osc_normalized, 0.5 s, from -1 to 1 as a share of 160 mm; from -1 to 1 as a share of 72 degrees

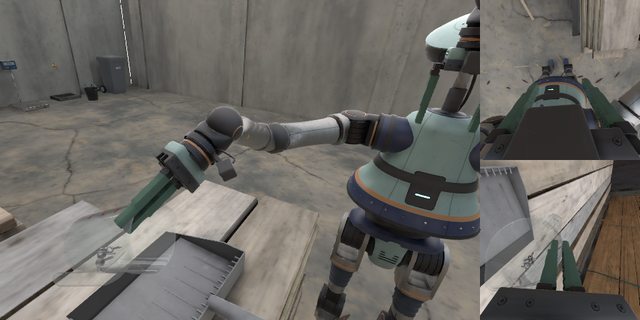R 734 -480 1262, 83 -24 -50, 44 -25 86, 7. L 280 -52 1388, 0 0 -100, 0 -100 0, 80. Camera 926 -199 1526, -80 -40 -45, -47 88 5

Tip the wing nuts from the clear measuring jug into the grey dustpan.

[0.018, 0.073, -0.070, -0.091, -0.032, 0.070, 1.00, 0.000, 0.000, 0.000, 0.000, 0.000, 0.000, -1.00]
